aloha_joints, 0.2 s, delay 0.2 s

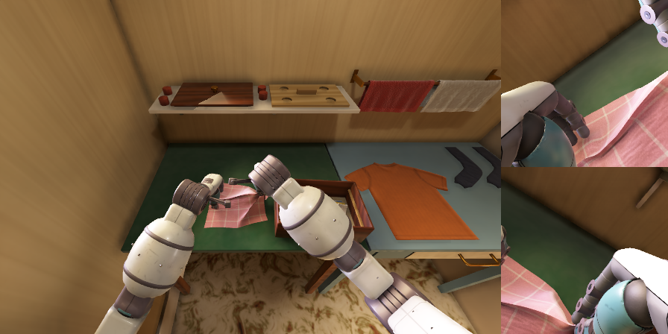R joints 46 21 -41 118 4 -97 49, 639 -40 93, 2 0 -100, 99 -10 2, 0, tips 20 49 153, 31 62 154, 6 61 155. L joints 28 18 -20 117 3 -74 23, 654 136 26, 14 0 -99, -99 7 -14, 57, tips 22 -19 153, 30 -96 155, 5 -96 155. Torso joints 495. Base. Head 0 46. Camera 187 0 683, 70 0 -72, 0 -100 0
[0.480, 0.313, -0.342, 2.040, 0.058, -1.290, 0.393, 0.48, 0.022, -0.019, 0.153, 0.030, -0.096, 0.155, 0.005, -0.096, 0.155, 0.794, 0.362, -0.709, 2.065, 0.065, -1.693, 0.857, 0.00, 0.020, 0.049, 0.153, 0.031, 0.062, 0.154, 0.006, 0.061, 0.155, 0.495, 0.000, 0.000, 0.000, -0.002, 0.798]

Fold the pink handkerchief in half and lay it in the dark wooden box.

[0.485, 0.313, -0.340, 2.046, 0.063, -1.307, 0.392, 0.40, 0.021, -0.024, 0.153, 0.030, -0.088, 0.155, 0.005, -0.089, 0.155, 0.795, 0.362, -0.708, 2.066, 0.065, -1.693, 0.857, 0.00, 0.024, 0.077, 0.142, 0.029, 0.046, 0.147, 0.007, 0.051, 0.150, 0.494, 0.000, 0.000, 0.000, -0.002, 0.798]
